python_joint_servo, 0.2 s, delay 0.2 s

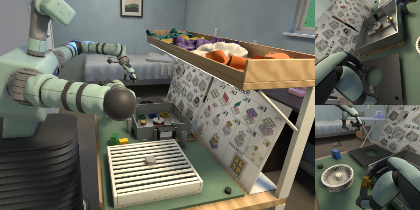R joints 90 58 -82 131 59 -38 105, 392 37 109, -33 55 -76, 85 52 1, 12, tips 13 22 91, 15 55 92, 5 38 52. L joints 57 93 -38 114 122 -63 2, 498 285 146, 1 0 -100, -64 77 0, 19, tips 14 -17 90, 14 -61 92, 5 -36 62. Torso joints 158. Base. Camera 296 -978 521, 27 89 -37, 96 -27 4
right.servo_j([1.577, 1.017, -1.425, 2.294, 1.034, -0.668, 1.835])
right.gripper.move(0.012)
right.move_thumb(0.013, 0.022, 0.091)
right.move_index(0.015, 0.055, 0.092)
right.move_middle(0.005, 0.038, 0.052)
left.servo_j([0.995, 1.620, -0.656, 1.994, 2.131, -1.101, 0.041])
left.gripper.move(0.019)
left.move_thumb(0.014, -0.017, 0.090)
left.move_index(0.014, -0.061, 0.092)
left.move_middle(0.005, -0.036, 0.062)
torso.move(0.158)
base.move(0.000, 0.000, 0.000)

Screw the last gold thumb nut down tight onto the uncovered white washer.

right.servo_j([1.312, 0.929, -1.414, 2.253, 0.751, -0.661, 1.891])
right.gripper.move(0.000)
right.move_thumb(0.013, 0.023, 0.090)
right.move_index(0.015, 0.050, 0.090)
right.move_middle(0.005, 0.038, 0.053)
left.servo_j([0.993, 1.619, -0.658, 1.994, 2.128, -1.100, 0.041])
left.move_index(0.013, -0.061, 0.092)
left.move_middle(0.005, -0.037, 0.062)
